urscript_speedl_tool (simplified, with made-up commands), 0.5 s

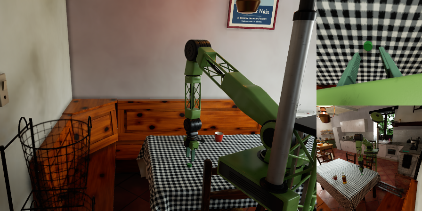R 236 798 1498, 0 100 0, 38 0 -92, 52. Base. Camera 1594, 1 28 96, 100 -3 0

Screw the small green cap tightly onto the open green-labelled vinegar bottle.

speedl(in_tool([0.001, -0.003, 0.024, 0.00, 0.00, -0.02]), a=5)
rq_move(143)
set_base([0.000, 0.000, 0.000])
